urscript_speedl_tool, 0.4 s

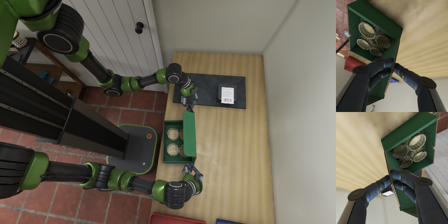R 47 873 26, 8 82 57, -89 -20 41, 0, tips 0 -8 143, 12 5 145, -12 8 146. L 49 874 352, 7 82 -57, 89 21 40, 0, tips 0 8 144, 12 -4 145, -12 -8 146. Base. Camera 1881, -8 93 35, 100 9 0

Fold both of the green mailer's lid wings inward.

speedl(in_tool([-0.004, 0.031, 0.012, 0.41, -0.12, 0.60]), a=5) # right
rq_move(255) # right
set_thumb([0.000, 0.000, 0.000]) # right
set_index([0.000, 0.000, 0.000]) # right
set_middle([0.000, 0.000, 0.000]) # right
speedl(in_tool([-0.004, -0.031, 0.011, -0.40, -0.14, -0.59]), a=5) # left
rq_move(255) # left
set_thumb([0.000, 0.000, 0.000]) # left
set_index([0.000, 0.000, 0.000]) # left
set_middle([0.000, 0.000, 0.000]) # left
set_base([0.000, 0.000, 0.000])
